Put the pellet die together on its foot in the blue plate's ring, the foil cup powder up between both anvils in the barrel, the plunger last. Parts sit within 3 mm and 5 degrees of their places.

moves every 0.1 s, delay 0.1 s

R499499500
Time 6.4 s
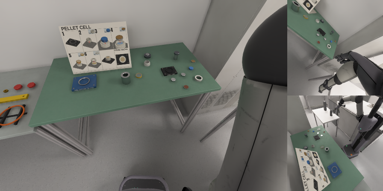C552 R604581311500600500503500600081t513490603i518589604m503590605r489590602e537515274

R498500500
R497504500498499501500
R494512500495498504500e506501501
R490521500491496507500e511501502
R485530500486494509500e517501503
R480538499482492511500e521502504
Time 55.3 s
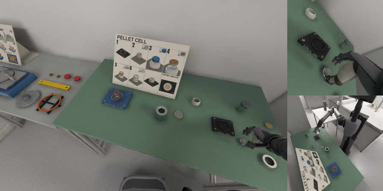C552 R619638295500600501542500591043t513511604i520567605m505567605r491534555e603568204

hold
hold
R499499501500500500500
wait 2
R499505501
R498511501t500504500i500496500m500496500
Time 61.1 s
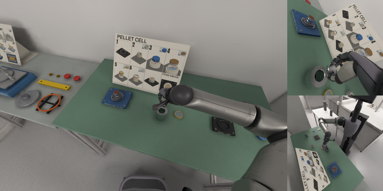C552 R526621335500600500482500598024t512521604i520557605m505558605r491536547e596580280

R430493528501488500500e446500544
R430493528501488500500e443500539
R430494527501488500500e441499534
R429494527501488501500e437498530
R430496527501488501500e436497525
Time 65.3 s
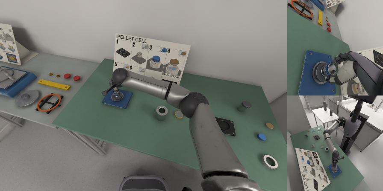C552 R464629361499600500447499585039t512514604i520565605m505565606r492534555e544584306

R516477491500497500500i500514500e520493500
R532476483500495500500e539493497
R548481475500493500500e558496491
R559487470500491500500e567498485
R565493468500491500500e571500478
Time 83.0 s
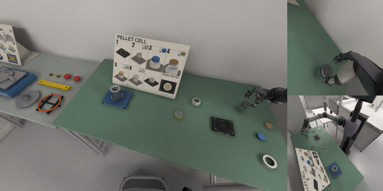C552 R638626340500600500523500597053t513507605i520572606m505572605r492534555e611576246

R498517501t500503500i500496500
R498518501
R499513500i500499500
Rt500509499i500496499m500495499r500500498
Rt500501500i500499500m500499500r501500500
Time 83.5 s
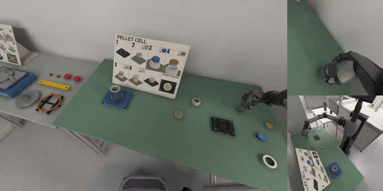C552 R638632340500600500523500597046t513510605i520569606m505568605r492534555e611576247

Rt500507499i500495500m500496500r500500499
Rt500513498i500493499m500494499r500500498
Rt501519496i499490499m500491498
Rt501518496m500492498r500500498
Rt501521495i499489498m500488497r500500498
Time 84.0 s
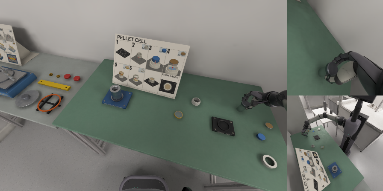C552 R638632340500600500523500597036t513515604i519564605m505564605r492534553e611576247

Ri499488498r500500498
Rr500500498
Rr500500498
hold
Rr500501498
hold
R499498500
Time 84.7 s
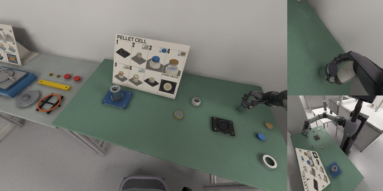C552 R638632340500600500523500597035t513515604i519562605m505563605r492534549e611576247

R498491500
R494482501499499500500r500501499
R480472502500496500500
R463466504500494500500
R446467505500492499500
R435472507500491499500
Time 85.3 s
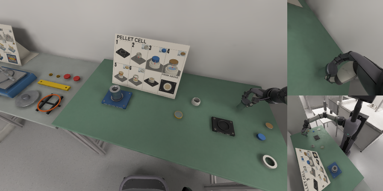C552 R633627340500600500520500598035t513515604i519562605m505563605r492536547e611575245

R429479507500491500500
R426485508500490500500
R425487508500490500500e499502510
R424489507500490500500e498504515
R424488507500490500500
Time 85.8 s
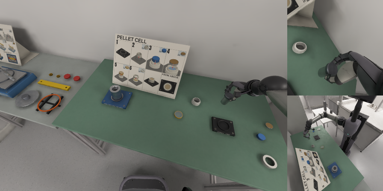C552 R607619344500600500508500600035t513515604i519562605m505563605r492536547e611574246

R424488507500490500500
R424488508500490501500
R424489508500491500500
R424489507500491500500
R424489507500490500500
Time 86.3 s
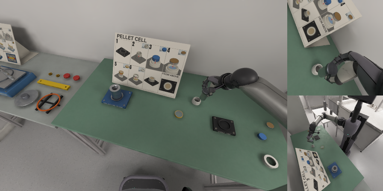C552 R577614347500600500495500600035t513515604i519562605m505563605r492536547e609573255

R424489507500490500500
R424489507500490501500
R424489508500490501500
R424489508501490500500
R425489507501490500500e467513547
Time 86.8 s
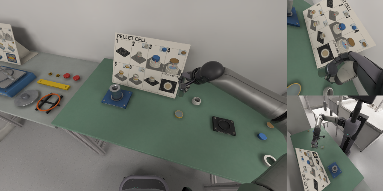C552 R548610351500600499482501598035t513515604i519562605m505563605r492536547e602570271

R425489507501491500500e463517547
R425489507500491501500e459515545
R425489507500491501500e454504542
R424488507500490500500e452498538
R424489506500490500500e447495536
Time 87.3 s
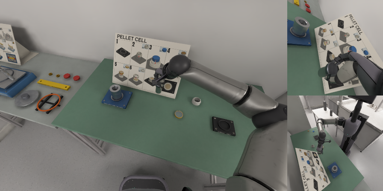C552 R519607354500600500469500595035t513515604i519562605m505563605r492536547e588574289

R424488506501490500500e445495532
R424489507501490500500
R424489507501490500500
R424490507501491500500e435492520
R427494506500491500500e435496515
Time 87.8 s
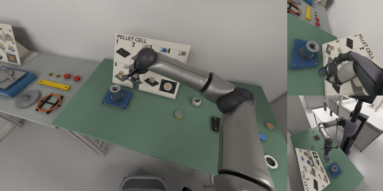C552 R490604358500600500456500590035t513515604i519562605m505563605r492536547e566572302

R432498505501492500500
R448505504501493501500
R465510502t502522495
R482510501
R492508500
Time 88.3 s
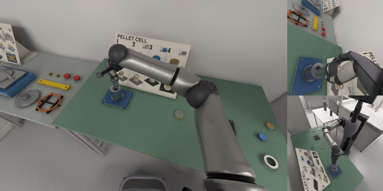C552 R467604360500600500448500585035t513515604i519562605m505563605r492536547e545571306

R497504499500500500500
hold
hold
hold
hold
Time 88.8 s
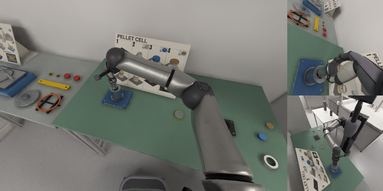C552 R463607361500600500447500585035t513515605i519562605m505563605r492536547e543572306

hold
hold
R502498498
hold
hold
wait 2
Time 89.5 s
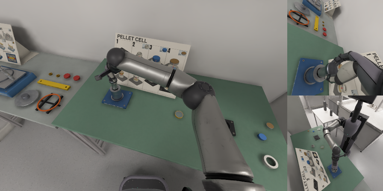C552 R464607361500600500447500585035t513515605i519562605m505563605r492536547e543572306

R500499498
R500502498
R500504498501500500500
R500506498
R500508498
R500509498501500500500
R500509499e501507501
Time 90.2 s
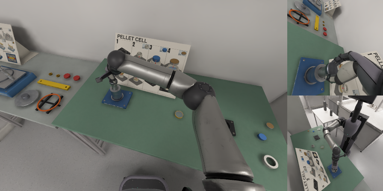C552 R464610360500600500447500585035t513515605i519562605m505563605r492536547e544573306

R500507499e501507499
R500505499e500507500
R500503499
hold
hold
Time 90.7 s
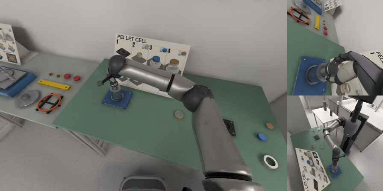C552 R464613360500600501447499585035t513515605i519562605m505563605r492536547e544576306

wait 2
R500500498t501516496i500492498m500492498
Rt500506499i500497499m500497499
Rt500499500i500501500m500501500
R500499499t500498500i499502500m500502500
Rt500497500i499503500m500503500
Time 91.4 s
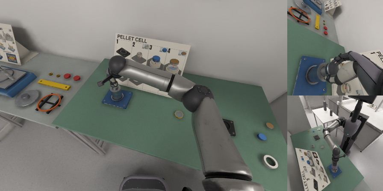C552 R464614361500600501447499585038t513513605i520564605m505564605r492536547e544576307

Rt500496500i500504500m500504500
Ri500504500m500504500r500499504
Rm500502500
Rr500499505
Rt499500500r500499504
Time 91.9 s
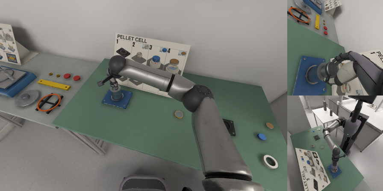C552 R464614361500600501447499585047t513509605i519569605m505569605r492535550e544576307

Rr500499504
hold
Rt500501500
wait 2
R499492499t500491500i501508500m500509500
R501483499t500488500i501512500m500512500
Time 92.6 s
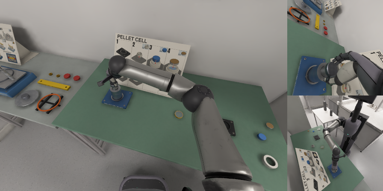C552 R464614361500600501447499585047t512510605i519569605m505569605r492534555e544576307

R509471498
R521464496
R539466494e536489496
R553475493
R562485493
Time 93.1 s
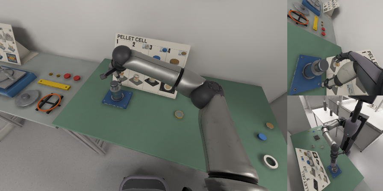C552 R469604360500600501447499585070t512498605i520581605m505580605r492534555e549571306

R561492493
R551495493e545504486
R538497494
R522499496
hold
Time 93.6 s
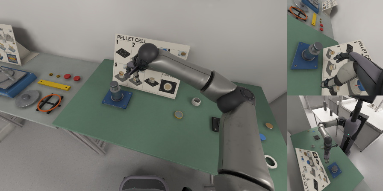C552 R492601357499600501447498585070t512498605i520581605m505581605r492534555e568572302

hold
R500499499
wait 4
R498500500
hold
hold
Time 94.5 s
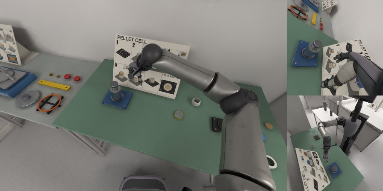C552 R494601357500600501447499585070t512498605i520581605m505581605r492534555e571573300

hold
hold
R499499499
hold
hold
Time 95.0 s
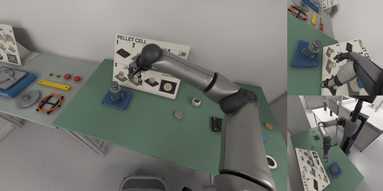C552 R494601357500600501447499585070t512498605i520581605m505581605r492534555e570573301

hold
hold
hold
hold
hold
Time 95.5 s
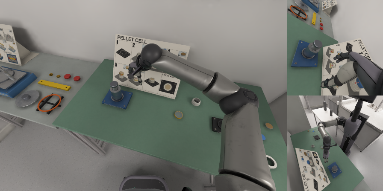C552 R494601357500600501447499585070t512498605i520581605m505581605r492534555e570573301

done
